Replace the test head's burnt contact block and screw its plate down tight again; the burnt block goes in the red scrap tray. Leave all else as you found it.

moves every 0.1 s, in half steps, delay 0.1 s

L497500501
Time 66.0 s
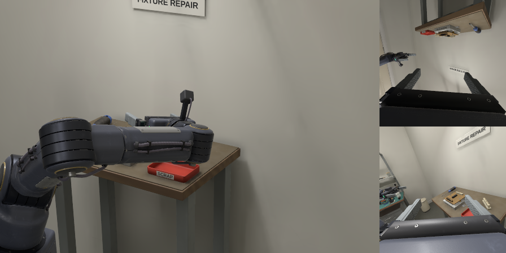C521 R474636610453507588587519545110e442613511 L358641644595507530471492595110e275581579

R498494499 L497494501e500494500
R497480501e500480500 L499480502e500480500
R497462501e500464500 L500464500e500466500
R499452502e499456502 L498452499e499458495
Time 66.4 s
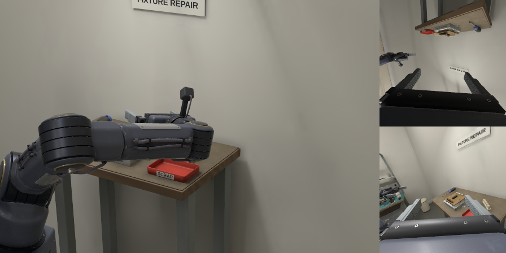C521 R474633610453507588587519545110e442611511 L358638644595507530471492595110e275580578

R500448500e497452501 L497448501e498458492
R498450499e497454501 L497450501e500458493
R498460499e500458500 L500460500e502456504
R497476501e504470498 L500478500e502462515
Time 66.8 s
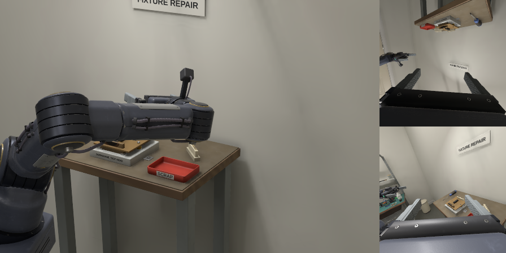C521 R474623610453507588587519545110e442601512 L358628644595507530470492595110e275570577

R499490502
hold
hold
hold
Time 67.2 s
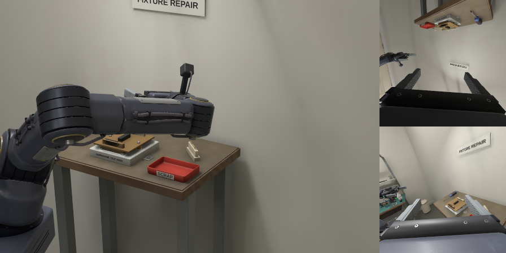C521 R474621610453507588587519545110e442597511 L358626644595507530471492595110e275566579

hold
B502499497
B507494486
B514486471
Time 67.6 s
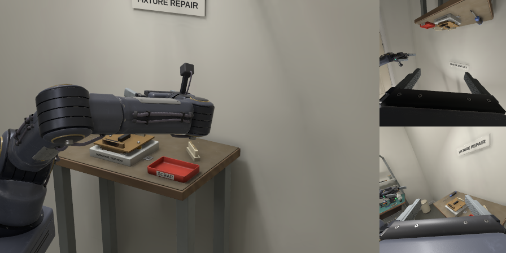C521 R475621610454507589588519544110e442597511 L359626644595507529471492595110e276566579

B521479455
B527473442
B531469434
B533467430
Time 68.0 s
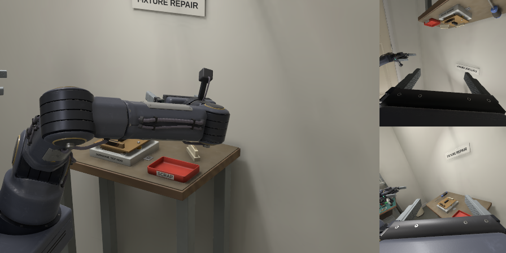C521 R491620600467507594593519531110e444597508 L381626651599507515485492599110e287566595

B531468431
B529470435
B526474444
B521480456
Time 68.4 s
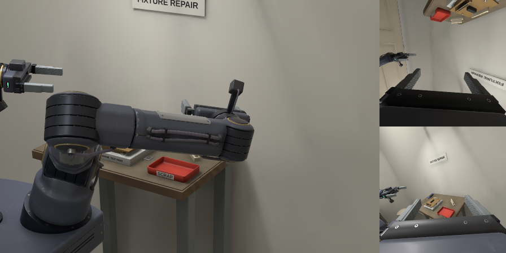C521 R512621583487507599597519512110e447597502 L414626655600507495505492600110e311566620

B514486471
B506494486
L494498499
hold
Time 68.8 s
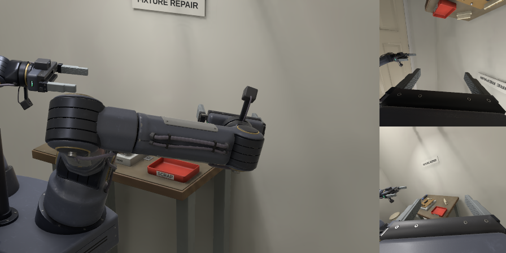C521 R518621575494507600598519505110e448597499 L427626654599507488513492599110e324566629

hold
hold
hold
hold
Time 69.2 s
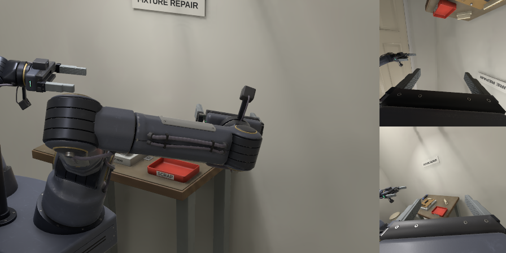C521 R518621575494507600598519505110e448597499 L426626654599507488513492599110e324566629

R496496507498498496460 L499504506503502502460
R494492513495494492460 L500508512508506507460
R490484524490490485460 L498516522514512511460
R487478534486486477500 L499524529520518517500
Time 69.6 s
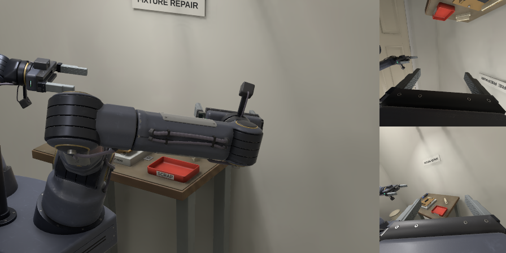C521 R517620577491510599599516507110e448596499 L426627656598511485516488598110e324566630

R483476539483482474460 L497528536524520519500
R482476541484480472465 L496530537525520520500
R482474541484482472500 L497530536527520521500
R485474540484482472500 L497530536527522521460
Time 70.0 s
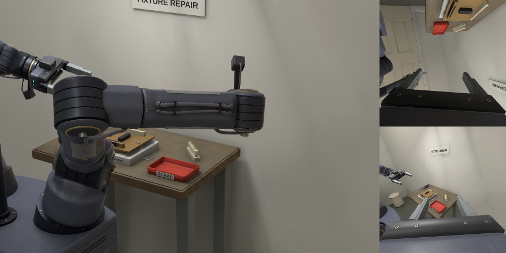C521 R514615586482524595598498519070e451591504 L426633663593528474533475591095e329565636

R485474540484480472500 L496530537525522520470
R485474540484480472500 L497530540525520520500
R483474539484482472500 L495528539527520521500
R483474539484482472500 L496528537527520521500
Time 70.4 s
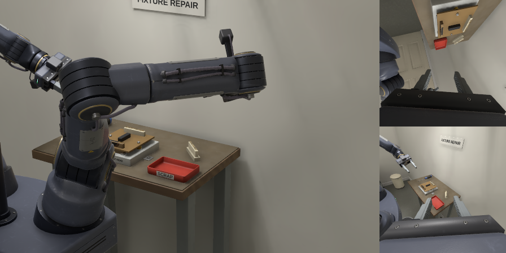C521 R512610593476538589593483532054e454585509 L425639670584544468549465580058e334565643

R483476539484480472500e515482525 L496528537528520519500
R485478540486480473500 L495528539528520519500
R482480541487480476500 L495528539526518518500
R480480544485478475500 L495528539529520518500
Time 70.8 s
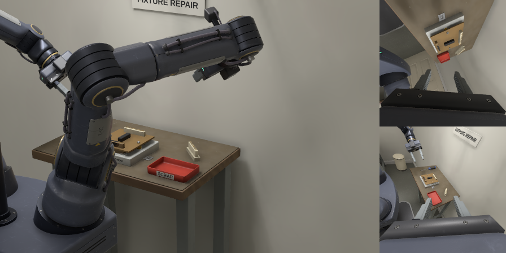C521 R508605603473555579581468550054e457581515 L425646680569565468568458561058e340566649

R479482546488476474500 L495528539529520518500
R478484545489474475500 L494526541529520518500
R475488546488474477500 L496526542530520516500
R474490550488474477500 L496526542530520516500
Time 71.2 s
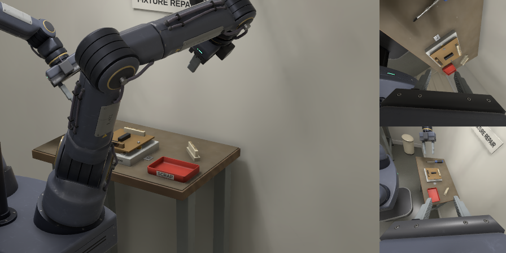C521 R504601613471568568563460567054e460576523 L424652689555579474581457540058e345567653

R472492551489472479500 L494526541528518515500
R472494551489470479500 L495524539528518515500
R471496552491470480500 L496524542530520516500
R468498553493470481500 L496524542530520516500
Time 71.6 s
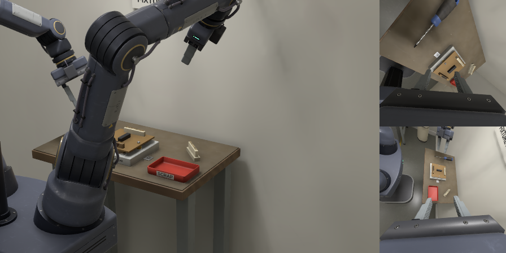C521 R499600623470577557543458580054e464571534 L424657697544588483589459521058e350568656

R468500553491468483500 L495524544530520516500
R468502553491468483500 L494522541531520514500
R466504552493468484500 L496522542529522513500
R466504552496466488500 L496522542529522513500
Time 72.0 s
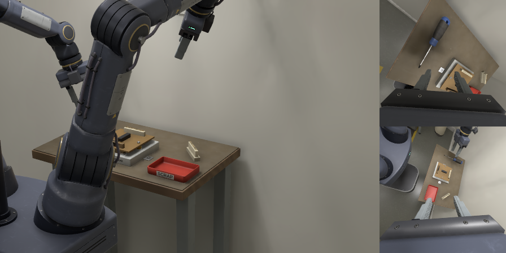C521 R492600636469585542514460591054e465566548 L423664707531595500595469496058e356569658

R465504554497464489500 L497522543529520513500
R466504557497464489500 L497522543531520514500
R465504554499464490500 L497520543531522514500
R465506551501464494500 L497520543529522513500
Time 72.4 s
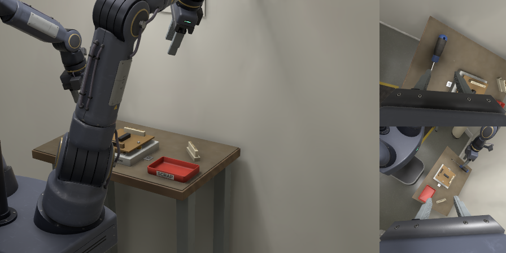C521 R485602648466589531487463592054e463564563 L423669717523596517595482475058e362570660

R466506549502464497500 L499520541529522513500
R466506549504464498500 L499518537528520512500
R465508547505462499500e490504567 L498512527521514508500
R466508545504464500500e493508566 L497506517511508504500
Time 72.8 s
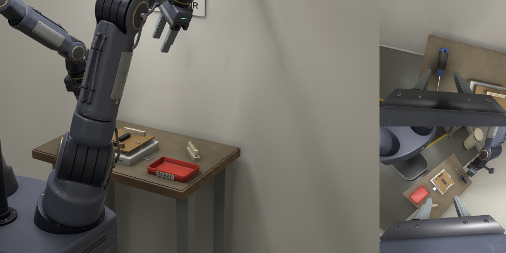C521 R478603660462589523461462584054e463564577 L423673725518593533591497458058e368571661

R464508544506464501500 L498502508506504501500
R467510543507464504500
R469508540507466504500
R471508536507468504500
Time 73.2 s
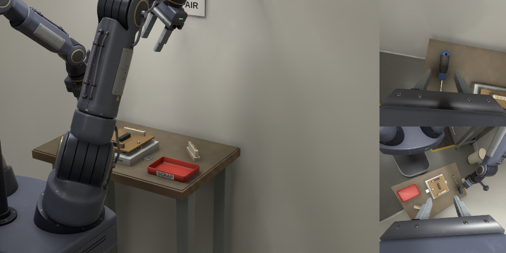C521 R472605669455588515441458569054e462566590 L423674727518591536590500456058e369571661

R477504526505476503500 L499498497
R486502515503486502500
R492500505502492501500
hold
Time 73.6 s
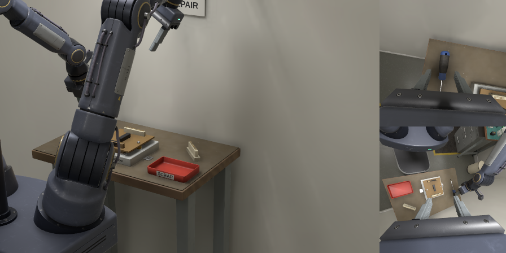C521 R468606675451587510432455557054e463569598 L423674727518591536590500456058e369571661

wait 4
R498498496 L497498498
hold
hold
hold
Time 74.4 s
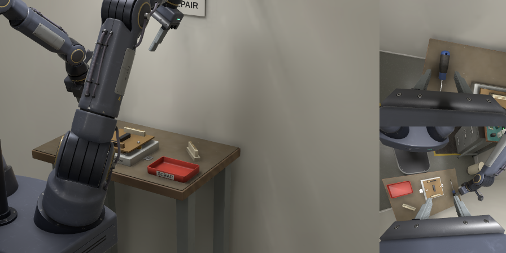C521 R467606674451587510431455557054e463569599 L422674727518591536590500456058e369571661

L502506501
L506518506
L509536512500502500500
L511550516502504501500
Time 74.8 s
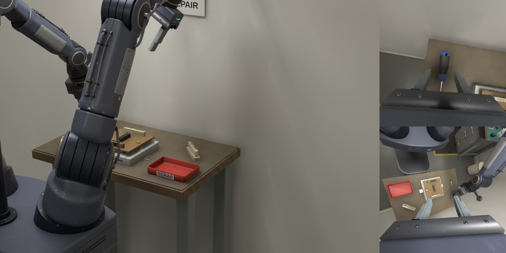C521 R467606674451587510431455557054e463569599 L423676728518591536590500456058e371572662

L514556520502504501500
L515554518500504500500
L509540512
L505524508500502500500
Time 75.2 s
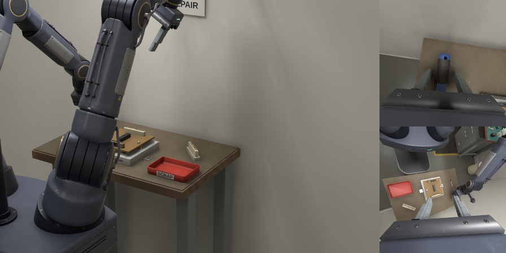C521 R467606675451587510431455557054e463569599 L426688732519592536588500453058e377579669

L501510503
L500502500
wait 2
L498498499500500500460
L498498499500500500460
L499498497502500501460
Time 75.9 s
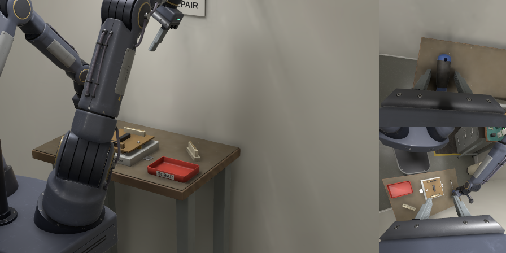C521 R467606674451587510431455557054e463569599 L427691733519592535588500452058e379581671

hold
L499498497500500500460
L498498499500500500467
hold
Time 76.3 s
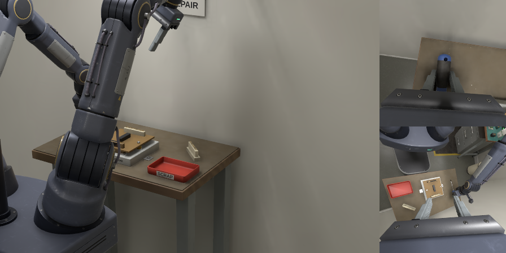C521 R467606674451587510431455557054e463569599 L427691733519591536588501452033e379581670

hold
hold
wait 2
L501482498
L499464497
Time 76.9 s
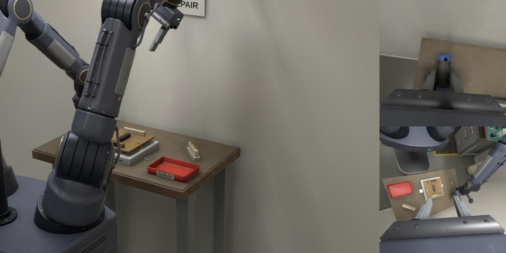C521 R467606675451587510431455557054e463569599 L427691733518591536588501452033e379581670

L501434494500504496500
L504412489500508493500
L513412478501516487500
L521426466501524479500
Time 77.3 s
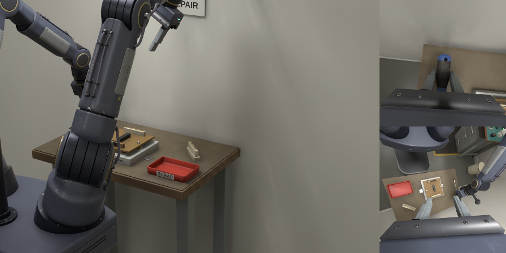C521 R467606674451587510431455557054e463569599 L428675732524590535586498449033e372575666

L524448461500528477500
R498498499 L525464459501530475500
L526472457503530476500
L523472458503528476500
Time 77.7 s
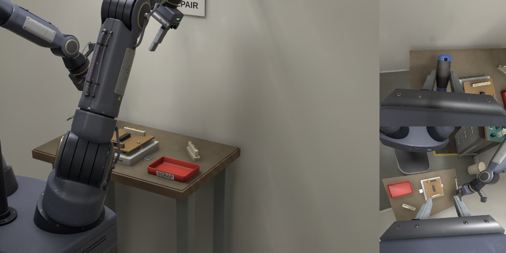C521 R467606675451587510431455557054e463569599 L433665723546584529572485432033e357572665

L524470456501530475500
L524470456501530475500
L524468456501530475500
L524470456501530475500
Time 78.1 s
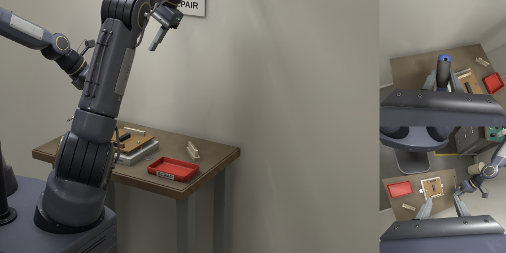C521 R467606675451587510431455557054e463569599 L437660716563575519554475420033e344575668

L523470453501532475500
L522468455503532476500
L523468453503530476500
L523468453501530475500
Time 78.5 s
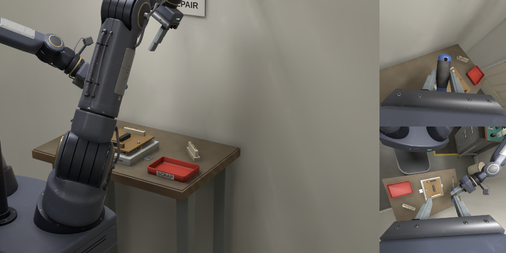C521 R467606675451587510431455557054e463569599 L443653705580560502527468409033e333582674

L521468454501530475500
L520468456502530473500
L518468455501530475500
L519468453501530475500
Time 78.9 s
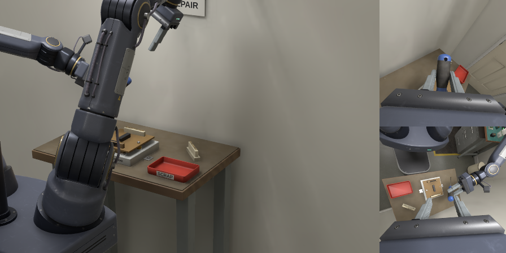C521 R467606675451587510431455557054e463569599 L447647697587547487503467406033e326593682

L519468453503530476500
R499500497 L517468452503530476500
R495508497 L517468452501530475500
R489518498 L516470454501530475500
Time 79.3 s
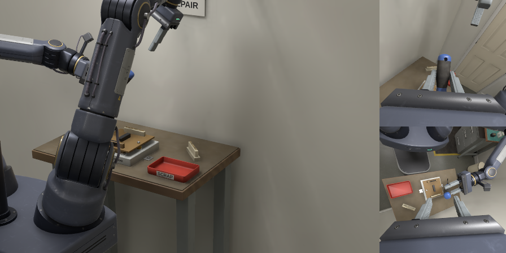C521 R467607675451587510431455557054e463569599 L451639686589529465473471408033e324605690

R481530500 L515472455501528475500
R477540500 L513472459502526478500
R479536499 L511478467500520484500
R487524499 L506486478501512491500
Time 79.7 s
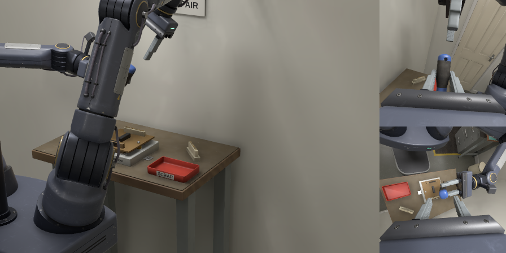C521 R463614675451587510431455557054e462568597 L454634678584514447451478416033e327618697

R494510499 L503492488500506496500
hold
hold
R499500497
hold
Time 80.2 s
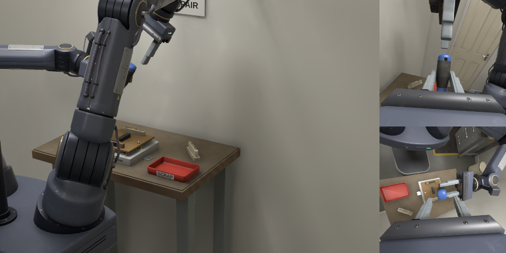C521 R462616675451587510431455557054e461568597 L455632676582512444447479418033e329621698

R495508497
R489516498500502500500
R480532502
R473548502
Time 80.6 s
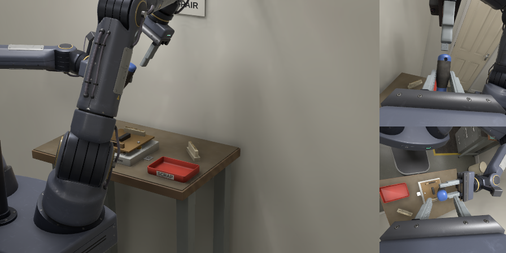C521 R461618676451587510432455557054e461568596 L455633676582512444447479418033e329621698

R467556504
R468552502
R476540502
R486524501
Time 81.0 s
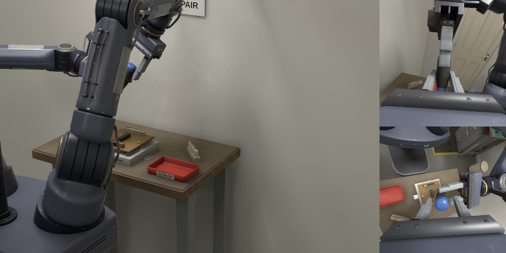C521 R454629677451587510432455558054e460567597 L455633676582512444447479418033e329621698

R494510499
hold
R499498497
R499498497500500500460
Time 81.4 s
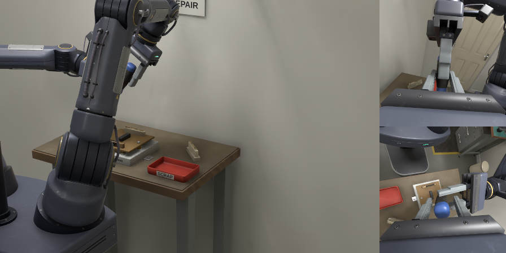C521 R452632677451587510432455558054e459567597 L455633676582512444447479418033e329621698

R499498497500500500460
R499498497500500500460
hold
R501498498500500500460
R501498498500500500464
R498498499
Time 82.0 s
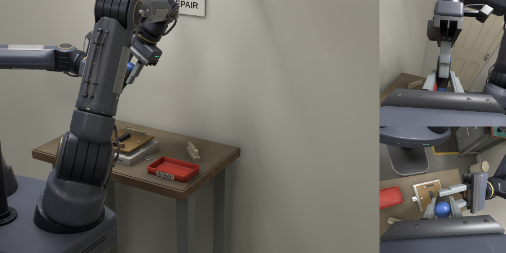C521 R453632677451587510432455558029e459567597 L455632676582511444447479418033e329621698

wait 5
L500500496500500500525
hold
hold
hold
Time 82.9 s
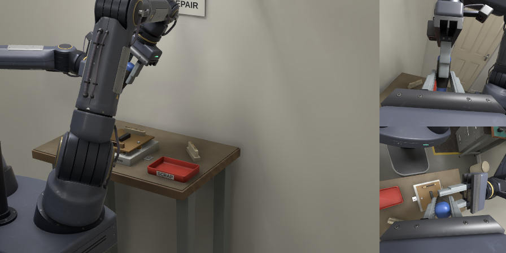C521 R453633677451587510432455558029e459567597 L455633676582511444447479418034e329621698

hold
hold
L493498503
L482494510
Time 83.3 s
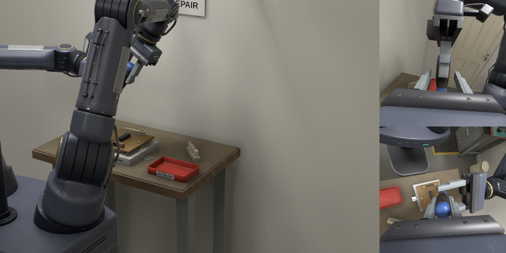C521 R452632677451587510432455558029e459567597 L455633676582511444447479418058e329621698

L461492526
L439490543502498501500
L429496548502492508500
L435510542501484517500
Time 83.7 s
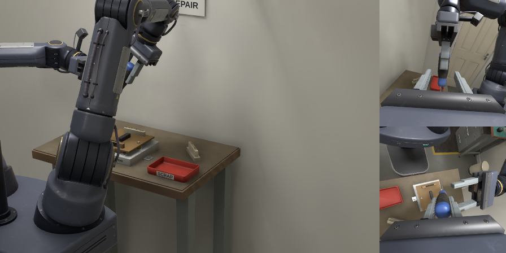C521 R452632677451587510432455558029e459567597 L445631683583513445448479417058e322620695

R498498499501500498500 L447522533503480523500
R495498504500500493500 L458530531505476526500
R487498511497500486500 L464532525506474529500
R478496517496500479500e463500519 L466532522504474528500
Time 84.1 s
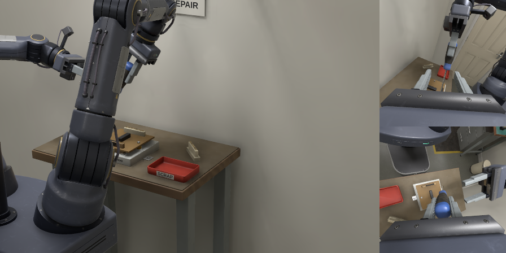C521 R452632678455589509430458558029e458567597 L434636691587529460467474409058e312610686

R473496521494500471500 L465532523504474528500
R470494526495500466500 L462532524504474528500
R469494528494500464500 L463530522504474528500
R469494528494500464500 L463532522506474529500
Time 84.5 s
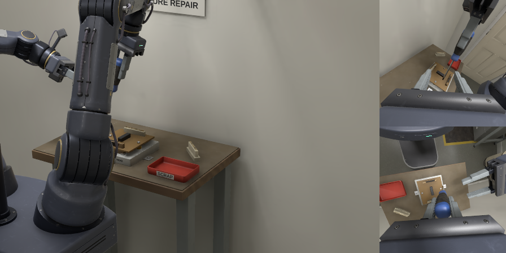C521 R446632684475597505423477559029e449568603 L426644697585548478490472405058e310596675

R471506525494500468500 L463530522506474529500
R476526521495500474500 L463530522504474528500
R483538513497500482500 L462530521504474528500
R492536505499500490500 L462530521504474528500
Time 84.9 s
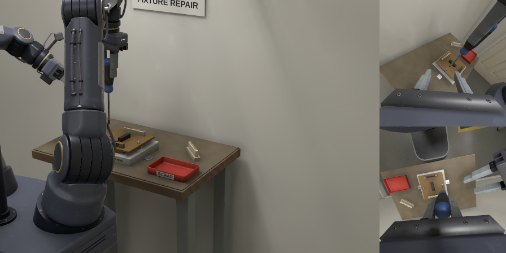C521 R440635689497600500420498560029e438571610 L418651702576565495515476404058e314583664

R499524497 L463528519504476528500
L460528520504476528500
L459526522507474527500
L460526520507474527500
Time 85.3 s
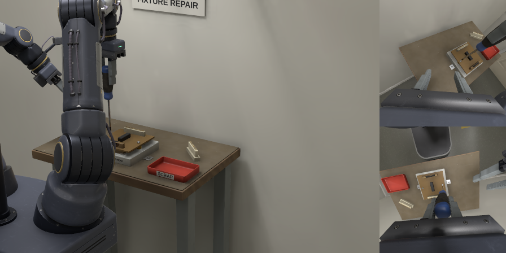C521 R439640690500600500420500560029e436572612 L409657707560579510537484408058e321575656

L461526518504474528500
R501498498 L461526518502476527500
L465520516503480523500
L475512511502486515500
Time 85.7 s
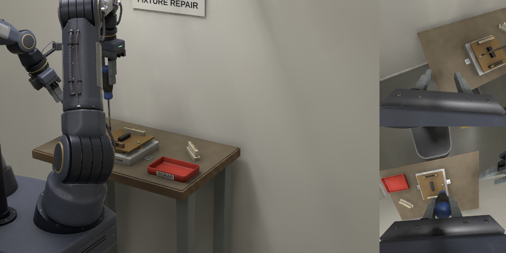C521 R439639690500600500420500560029e436572612 L401663712540589522555496416058e327571653

L488506504502490508500
L496502500502496504500
hold
hold
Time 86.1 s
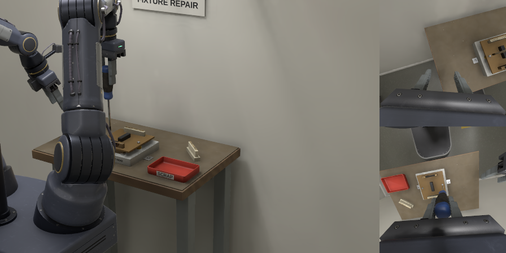C521 R439639690500600500420500560029e436572612 L398665713534591526559500420058e329570653

hold
hold
hold
R502498497 L503498495
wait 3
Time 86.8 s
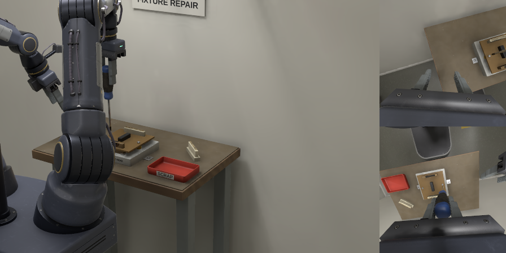C521 R439639690500600500420500560029e436572612 L399665713534591525559500420058e329570653

R500502496500508500500
R500506496500516500500
R499508495500518500500
R499508495500518500500
